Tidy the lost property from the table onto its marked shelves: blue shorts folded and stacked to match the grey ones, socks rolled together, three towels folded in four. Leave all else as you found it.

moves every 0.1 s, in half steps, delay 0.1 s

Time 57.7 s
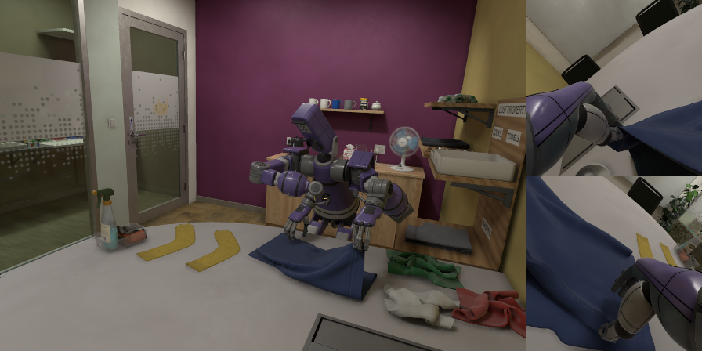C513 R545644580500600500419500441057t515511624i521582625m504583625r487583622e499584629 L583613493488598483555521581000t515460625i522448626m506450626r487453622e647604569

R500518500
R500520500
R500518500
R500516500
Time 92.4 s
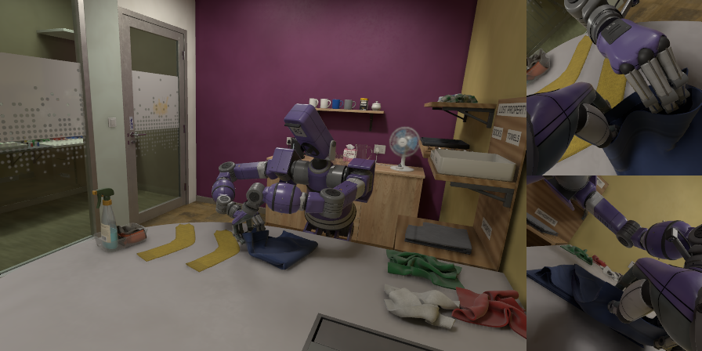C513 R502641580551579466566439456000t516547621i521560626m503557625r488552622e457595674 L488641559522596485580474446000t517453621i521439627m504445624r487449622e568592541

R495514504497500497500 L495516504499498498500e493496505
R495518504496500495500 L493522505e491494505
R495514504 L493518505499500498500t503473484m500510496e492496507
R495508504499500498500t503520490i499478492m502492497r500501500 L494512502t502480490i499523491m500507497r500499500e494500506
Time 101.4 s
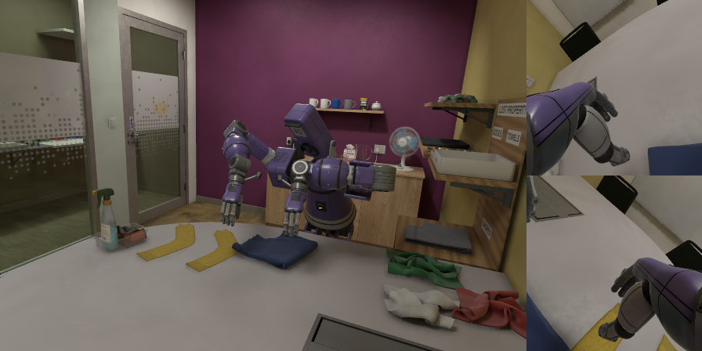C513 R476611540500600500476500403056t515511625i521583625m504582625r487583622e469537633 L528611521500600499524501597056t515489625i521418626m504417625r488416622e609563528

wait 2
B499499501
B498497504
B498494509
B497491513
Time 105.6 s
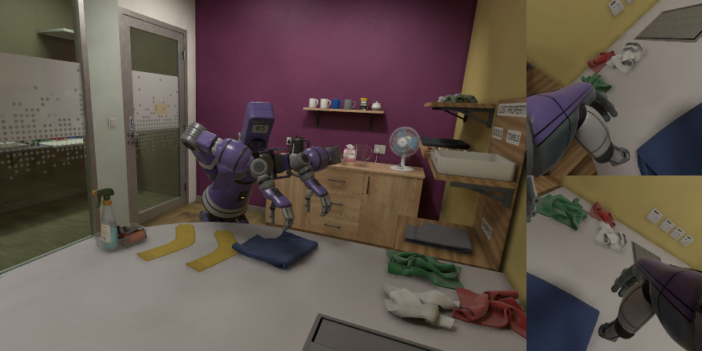C513 R521611534500600500577500437056t515511625i521583625m504582625r487583622e433537567 L561611573501600500423501563056t515489625i521418626m504417625r488416622e588563649

B496488517
B497490514
B498493510
B498495507
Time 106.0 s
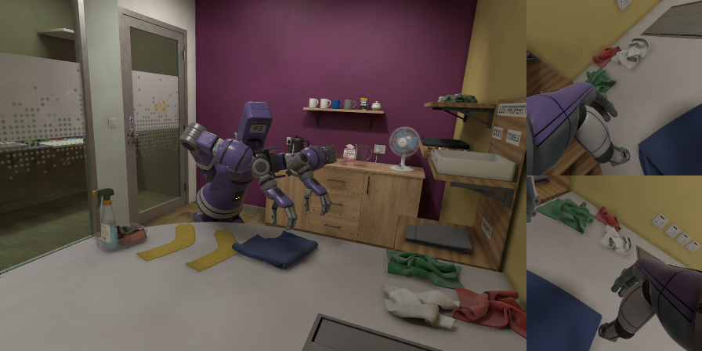C513 R523611535500600500581500441056t515511625i521583625m504582625r487583622e434537563 L561611576501600500419501559056t515489625i521418626m504417625r488416622e584563654

hold
hold
hold
hold
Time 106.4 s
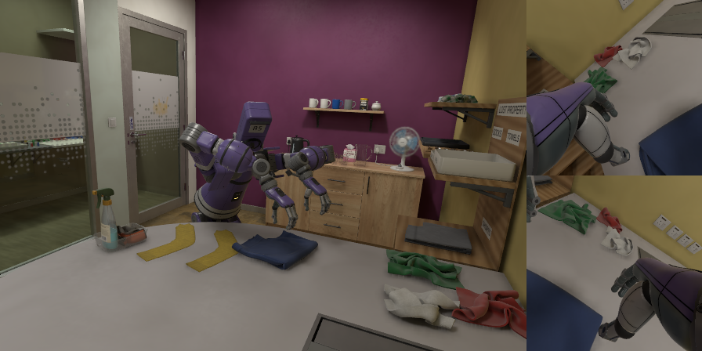C513 R523611536500600500582500442056t515511625i521583625m504582625r487583622e434537563 L560611577501600500419501558056t515489625i521418626m504417625r488416622e583562655

R497500499
R492496494500502500500
R481490488500504500500
R467484478498508501500
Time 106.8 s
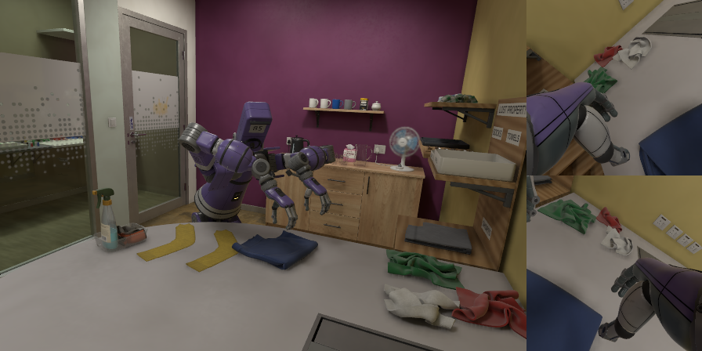C513 R523611535500600500581500442056t515511625i521583625m504582625r487583622e433537563 L561611577501600500419501558056t515489625i521418626m504417625r488416622e583563655

R451480471498510501500
R437478465499512503500
R426478465501514502500
R416478466504514501500
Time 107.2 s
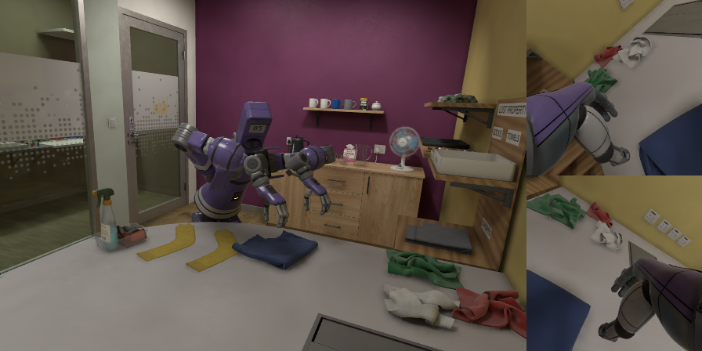C513 R513607529500600499577500436056t515511625i521583625m504582625r487583622e424538564 L561611577501600500419501558056t515489625i521418626m504417625r488416622e583563655

R407482471506514500500
R402488480511512500500
R404496492515510499500
R412506503518506498500e423560517
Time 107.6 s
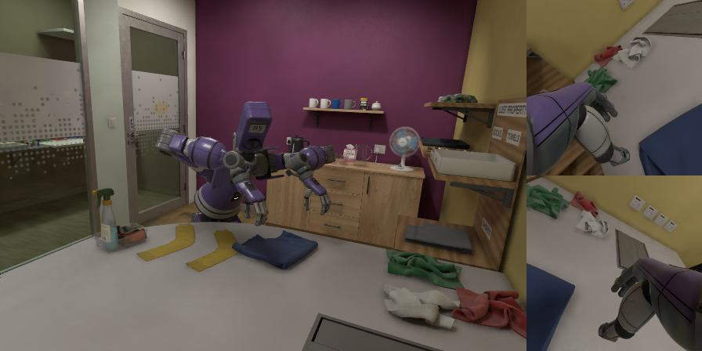C513 R494603524501600504570502429056t515511625i521583625m504582625r487583622e407545567 L561611577501600500419501558056t515489625i521418626m504417625r488416622e583563655

R423516517520500495500e431570516
R437524531523492494500
R453530536524486489500
R473534514516486486500
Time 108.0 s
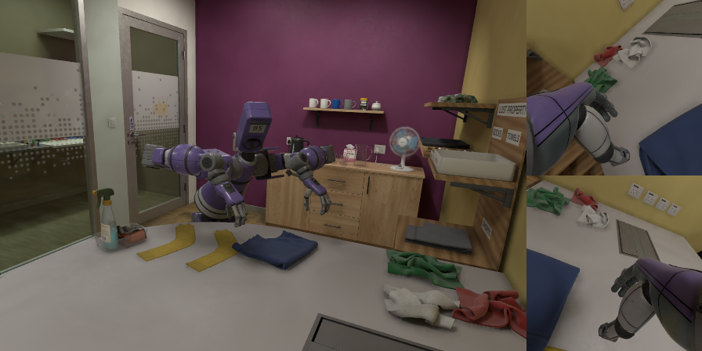C513 R477606528505598518570510430056t515511625i521583625m504582625r487583622e391562570 L561611577501600500419501558056t515489625i521418626m504417625r488416622e583563655

R490542482509494482500
R503550471506504487500
R518554479507506495500
R534550488504504501500
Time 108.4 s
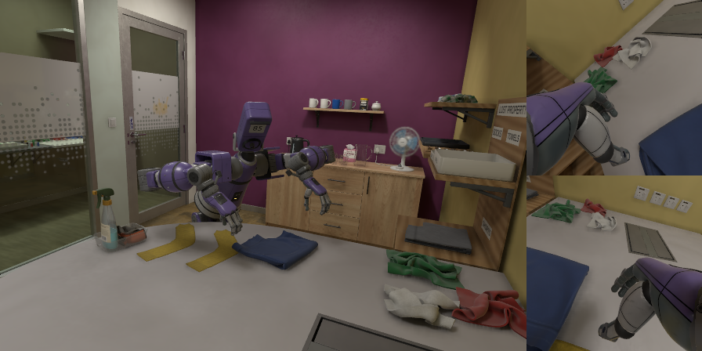C513 R475614527515595527574507433056t515511625i521583625m504582625r487583622e387582569 L561611577501600500419501558056t515489625i521418626m504417625r488416622e583563655

R553544494503502501500e551410476
R568536501503498501500e562448465
R578524504499496503500
R586514510495494504500
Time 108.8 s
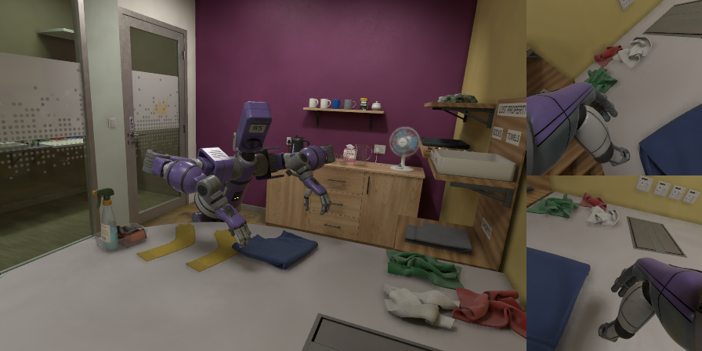C513 R484624525514594530574510433056t515511625i521583625m504582625r487583622e396563565 L561611577501600500418501558056t515489625i521418626m504417625r488416622e583562655

R590504515492492507500e585460470
R589496517488490508500
R587488518486490507500
R581480518485492505500e576464492
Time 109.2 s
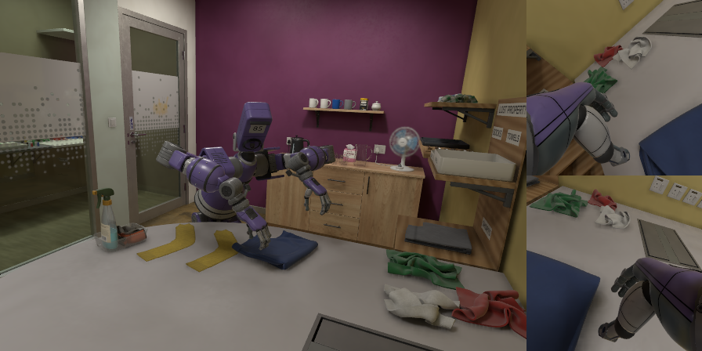C513 R502626528507596526577511437056t515511625i521583625m504582625r487583622e414554558 L561611577501600500418501558056t515489625i521418626m504417625r488416622e583563655

R571478520484492508500
R564476518484494508500e562472501
R554476515483494506500
R543478513485496505500
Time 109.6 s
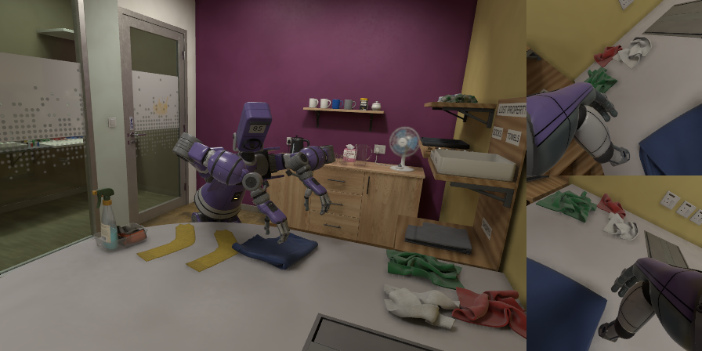C513 R518621531500599515580509441056t515511625i521583625m504582625r487583622e430546557 L561611577501600500419501558056t515489625i521418626m504417625r488416622e583563655

R536478511487496505500
R526484508489498504500
R518490504492498501500
R510494503
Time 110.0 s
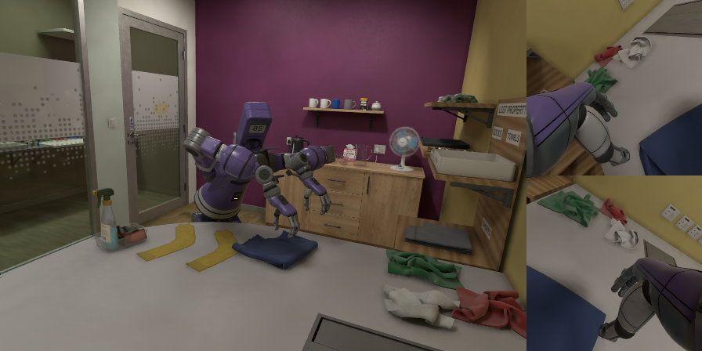C513 R526617533496600505581506442056t515511625i521583625m504582625r487583622e439541560 L561611577501600500419501558056t515489625i521418626m504417625r488416622e583563655

hold
hold
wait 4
R499500498
hold
